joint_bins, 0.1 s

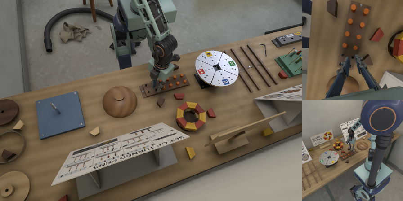R joints 46 39 44 120 -45 39 -92, 438 -69 877, 0 0 -100, 87 50 0, 22. Torso joints 376. Base. Camera 855 -318 1662, -40 22 -89, 34 94 8

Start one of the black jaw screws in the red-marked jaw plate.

126 131 125 128 125 126 130 41 128 128 128 128
